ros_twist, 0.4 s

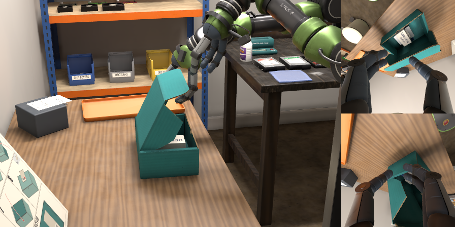R 410 -166 113, 34 26 -90, -81 58 -14, 22, tips 0 -20 145, 12 19 146, -12 19 147. L 354 -4 248, 33 -16 -93, 63 77 9, 46, tips 0 32 146, 12 -31 147, -12 -31 147. Base. Camera 513 1135 596, -6 -92 -38, -100 8 -2

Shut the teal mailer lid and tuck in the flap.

right_twist: {linear: {x: 0.077, y: 0.037, z: 0.004}, angular: {x: -0.15, y: -0.20, z: 0.65}}
right_gripper: {position: 0.022}
right_thumb: {thumb_x: 0.000, thumb_y: 0.000, thumb_z: 0.000}
right_index: {index_x: 0.000, index_y: 0.000, index_z: 0.000}
right_middle: {middle_x: 0.000, middle_y: 0.000, middle_z: 0.000}
left_twist: {linear: {x: 0.079, y: -0.024, z: 0.016}, angular: {x: 0.34, y: 0.33, z: -0.95}}
left_gripper: {position: 0.047}
left_thumb: {thumb_x: 0.000, thumb_y: 0.000, thumb_z: 0.000}
left_index: {index_x: 0.000, index_y: 0.000, index_z: 0.000}
left_middle: {middle_x: 0.000, middle_y: 0.000, middle_z: 0.000}
cmd_vel: {linear: {x: 0.000, y: 0.000}, angular: {z: 0.000}}
